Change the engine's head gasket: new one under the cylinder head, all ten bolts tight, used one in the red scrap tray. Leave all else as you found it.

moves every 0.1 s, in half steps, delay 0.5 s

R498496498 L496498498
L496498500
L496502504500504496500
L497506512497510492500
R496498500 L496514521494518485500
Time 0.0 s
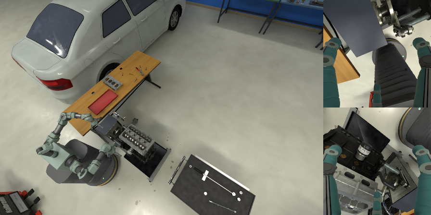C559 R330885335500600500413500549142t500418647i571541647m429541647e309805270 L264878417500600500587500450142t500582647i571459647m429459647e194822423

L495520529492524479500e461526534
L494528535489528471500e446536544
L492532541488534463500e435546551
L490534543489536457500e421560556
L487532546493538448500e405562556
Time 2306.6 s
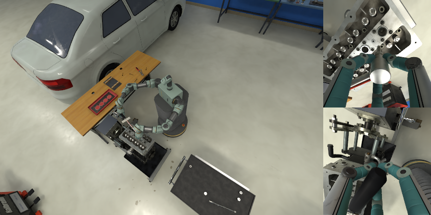C559 R335878448482596481573526563005t500490647i509505647m491506647e367833526 L402874370489598485564495423015t500521646i512495646m488494645e479828382

B504501500
hold
hold
hold
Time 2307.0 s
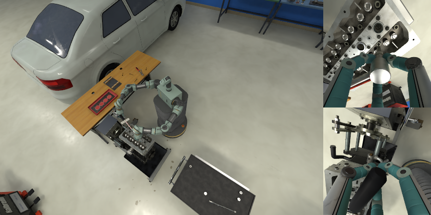C559 R333878444482596481573526563005t500490646i509505647m491505647e365833522 L400874366490598485564495423015t500521646i512495646m488494645e476828378

R504496502
hold
Lt501465477i469527466m525519479
Rm501496499
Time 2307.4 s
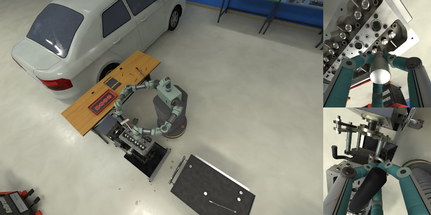C559 R332878443482596481573526563005t500490646i509505647m491505647e364833522 L399874365490598485564495423015t500521646i512495646m488494645e476828377

R503500506502500498500 L501498506500500496500
R501508510501502494500 L497502508501502494500
R499518510503502494500 L495510507501502494500
R498522504 L494518503502502496500
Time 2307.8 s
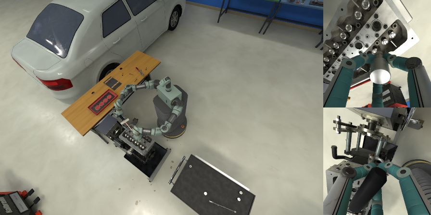C559 R332879443482596481573526563005t500490646i509505647m491505647e364834521 L399874365490598485564495423015t500521646i512495646m488494645e475828377

R500522500 L498520498
R502516498m500495499 L502518498
R504508500 L504508500
R504500502
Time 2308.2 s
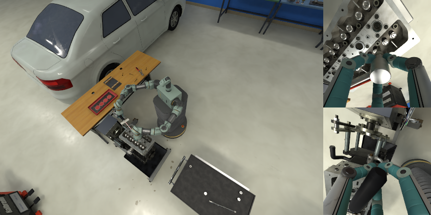C559 R332880444484597482574524563004t500490646i509505647m491505647e364834521 L399875366492599486563494423015t500521646i512495645m488494645e474828378

hold
hold
R502496502 L502500502
R502500502 L500506502
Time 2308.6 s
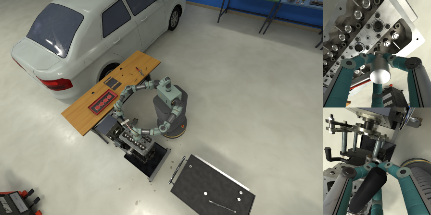C559 R331885444485597483574523563005t500490646i509505647m491505647e364837521 L397879366493599487563494422015t500521646i512495645m488494645e472830378

R500504502 L502508502
R500504502 L502508502500500502500
R502502502m501496499 L502504502
R504502500 L504504500
R504502500t500503500 L504502500
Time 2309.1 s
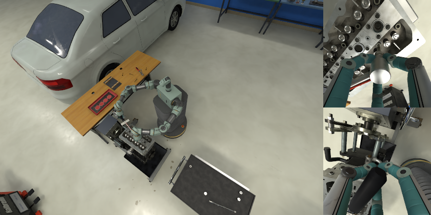C559 R331885444485597483574523563005t500490646i509505647m491505647e364837521 L398880366493599487563494422015t500521646i512495645m488494645e473831378

R504504500 L502504500
R502506500 L502506500
R502506502t500503498 L502508500
R502504502m501495498 L502504502
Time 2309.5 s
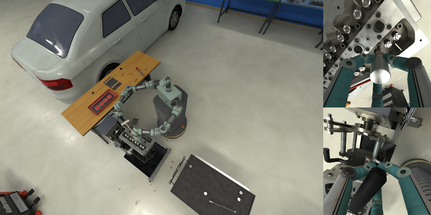C559 R331887444485597483574523563005t500490646i509505647m491505647e364839521 L397882365492599487563495422015t500521646i512495645m488494645e473833378

hold
hold
hold
R517504512498506500500 L504498504496506500500
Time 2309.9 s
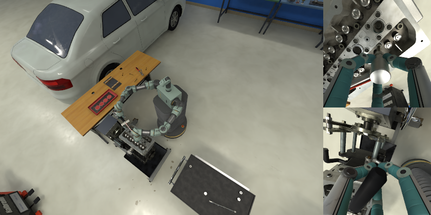C559 R331889443485597483574523563005t500490648i509505647m491506647e364839520 L397884365492599487563495422015t500521646i512495645m488494645e473834378

R535512527498512500500 L506498503494512501500
R554522539496518500500 L509498505492518503500
R565526543496522498500m500496500 L511498505494522503500
R575532546496526498500 L508498503494524503500
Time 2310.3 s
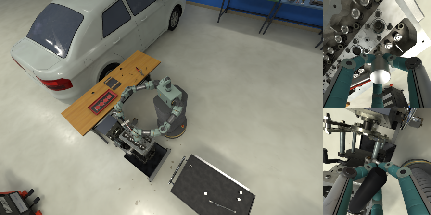C559 R331890444485597483574523563004t500490647i509505647m491505646e364840520 L397885365492599487563495422015t500521646i512495645m488494645e472834378

R586532549496528496500m499499501 L508498503496528498500
R596528550498530496500m500502501 L508498501496530496500
R604522551497530494500m500503501 L508498501496530496500
R607516547497530494500m500503500 L508498501496532496500
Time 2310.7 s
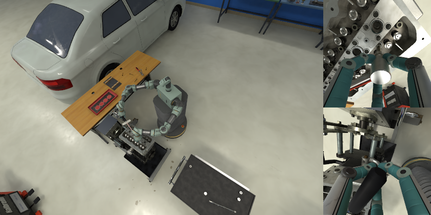C559 R336893448483597482578524557004t500490647i509505647m492503646e363841526 L397885365490598485557493418015t500521646i512495645m488494645e473835377

R613514542497530494500 L508498499496532496500
R614512536498532496500t500504498 L508498499495532494500
R618512532498532496500 L508498499495532494500
R619512526497532494500t500506498 L508498499498532496500
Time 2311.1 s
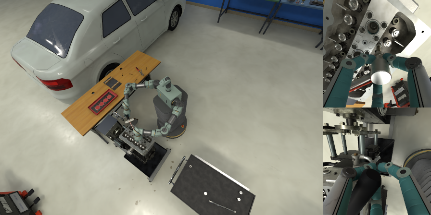C559 R350898456481597483587524542004t500490647i509505647m491503647e362842536 L398885366488598484543491410015t500521646i511495645m487495645e475836376

R623512521497530494500 L506498499498532496500
R624512515497532494500t500507498 L506498499498530496500
R628510511498532496500t500509497 L506498499495532494500
R629510505498532496500 L506498499496532496500
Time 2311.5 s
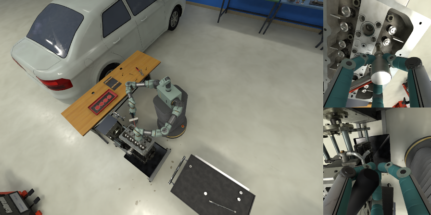C559 R370902463481597485595522523006t500487647i509505647m491505647e362839539 L398885366488598484523487404015t500521646i511495645m487495645e476838375

R631510500498530496500t500510496 L506498499496532496500
R630508492498530496500t499511496 L506496497498532496500
R630508488498530496500t499512495 L506496497498532496500
R617506486498528496500 L506496499498528496500
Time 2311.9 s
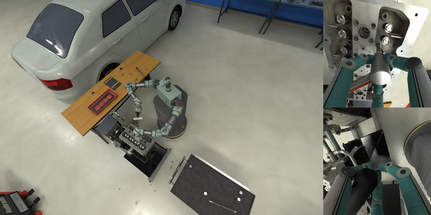C559 R389904466481597486598519504007t500486648i509505647m491505647e362836532 L398885366488598485504485401015t500521646i511494645m487495645e476839375

R601504483498524498500t499513495 L506498499498524498500
R579502486498518500500t499513495 L504498500498518498500t501465477i471528468m528518478
R563500489500514502500t499514495 L504498500498512498500
R544498493500508502500
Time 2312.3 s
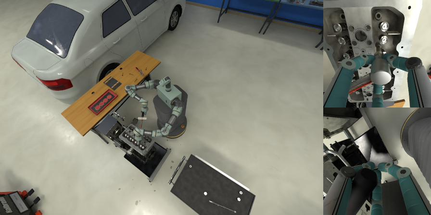C559 R406906466482598488598517488007t500486648i509505647m491505647e365833519 L399885365488598485488484402015t500521646i511494645m487495645e476840375

Rt499515494 L504498500498504500500
R522496498
Rt499516494
Rt499516493
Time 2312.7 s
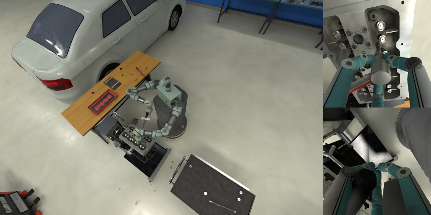C559 R421907463483598489596514474006t500487647i509505647m491505647e372829500 L399885365488598486474483405015t500521646i511494645m487495646e476841375

R516496498t499516493
R496494502501494506500t499515493 L504496500500494500500
R473492509503488506500t499515494 L502496502502486500500
R455486513503482508500t499514494 L500494502502480500500t501465477i472529468m529517477
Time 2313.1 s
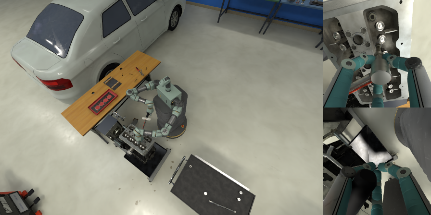C559 R422907463484598489595513473005t500489647i509505647m491505647e373829499 L399885365488598485472482406015t500521646i510494645m487495646e476841375

R449478513503482508500t499511495e474502563 L500492502500480500500
R465466512t499508496 L502486504500486500500
R483456508t499505497 L504480504
R499452506498498504500t499504498 L504472504
R502456504t499502498 L507466505
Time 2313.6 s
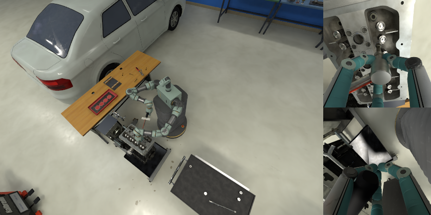C559 R418907464484598489596513477002t500494645i509506647m491505647e371829502 L399885365489598486477483404015t500521646i511494645m487495646e476840375

R489464507500494502500t499501499m500498500 L505472506498496500500
R469474507500490502500t499500499m500497500 L503478506498490502500
R447482508502486504500t500500499m500496499 L500486504500484502500
R432486507500482504500t500499500 L498492504500482504500
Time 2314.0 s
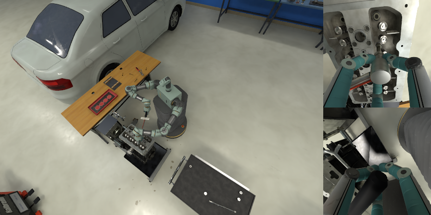C559 R412902466482598489597516484001t500497644i509507647m491507647e368828511 L398884365490598485484484403015t500521646i512495645m488494645e474839376

R422486506502480504500m501495499 L500494504502480504500
R414486505502476504500t500499500 L502494504500476504500
R403484500502474504500 L502492504502472504500
R395482495501470506500m500496499 L502494504500470504500
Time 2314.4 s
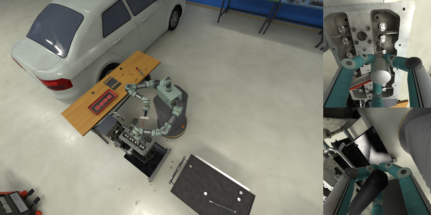C559 R410897467482598488598517488003t500495645i509506647m491508647e368823515 L399880366490598485487484402015t500521646i512495645m488494645e474836377

R384480490501468506500t499500500m500496499 L500494504503468506500
R378478483503466506500e493540547 L500494504503466506500
R375478475503466506500m500496499 L500494502503466506500
R376476467503464506500 L502494502503464506500t501465477m527519477
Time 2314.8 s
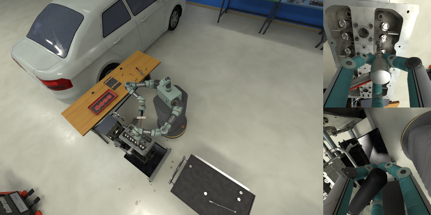C559 R396895468482597487598519501004t500491646i509506647m491506647e364826528 L399880366490598485501485401015t500521646i512495645m488494645e474835377

R379476460503464508500 L502494502503464506500
R383474454503464508500 L502494502503464506500
R390474449503464508500 L502494500503466506500
R398474446501466506500 L502494500503468506500
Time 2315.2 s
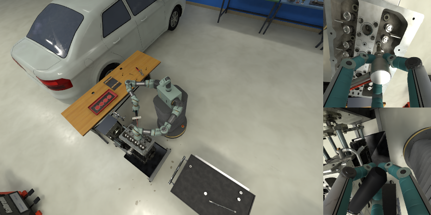C559 R375893465482597485596521520005t500490646i509505647m491505647e362832539 L398880366490598485520487403015t500521646i512495645m488494645e474834377

R421478456501474506500m499496499 L502494500502474504500
R446482465500482504500t500502499 L504494502500482502500
R467486477500488504500 L504494502500488502500
R476486482500490504500t500503499 L504492502500492502500
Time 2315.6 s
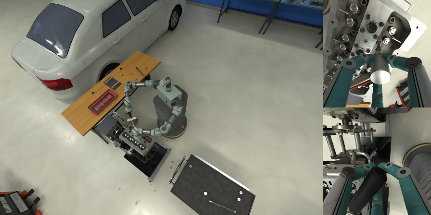C559 R351889457482597484587523543005t500489647i509505647m491505647e362838537 L398880366490598485543491410015t500521646i512495645m488494645e474832377

R487490489 L504494502500494500500
Rm501496499 L504494502
R502494500498500500500
hold
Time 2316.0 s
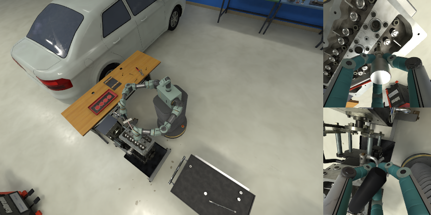C559 R339887451483597483581524554005t500489647i509505647m491505647e362839531 L397880366490598485554493416015t500521646i512495645m488494645e474832377

hold
R504496502 L504498502500500502500
R504498500m501497499 L504504500
R502502500500502502500 L504508500
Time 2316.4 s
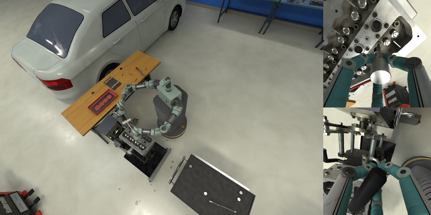C559 R337887449482597482578525557005t500490647i509505647m490505647e363839528 L398880366490598485557493418015t500521646i512495645m488494645e474831377

R502504500 L502508500
R502504500m501496499 L502504500
R502504502 L502504500t501465477i470527469m527520477
R502502500 L502504502
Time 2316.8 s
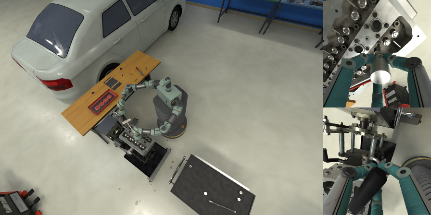C559 R337887449482597482578525557005t500490647i509505647m491505647e363839528 L398880366490598485557494418015t500521646i512495645m488494645e474831377

R502504500 L504504502
R502504500m502496499 L502506500
R504506500 L502506500
L502504500
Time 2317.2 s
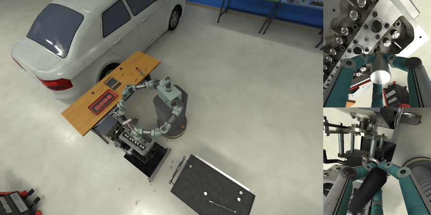C559 R337889448481597482578526557005t500490647i509505647m491505647e363840528 L397883365490598485557494418015t500521646i512495645m488494645e474833377

hold
hold
R519504512498506498500 L504498504498506500500
R537514522498512498500m501496498 L506498503496512500500
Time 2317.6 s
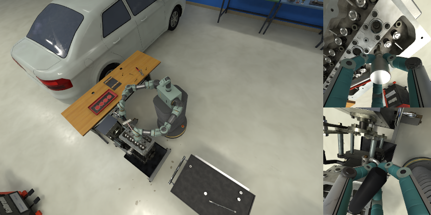C559 R336891448481597482578526556005t500490647i509505647m491505647e363841527 L397884365490598486557494418015t500521646i512495645m488494645e474834377

R556524534498518496500 L509498505494518501500
R568528539498520496500 L508498503494522501500
R583532546499524494500t500508497m500502501 L506498501496524498500
R596532548497526494500t499512495m499503501 L506498499496528496500
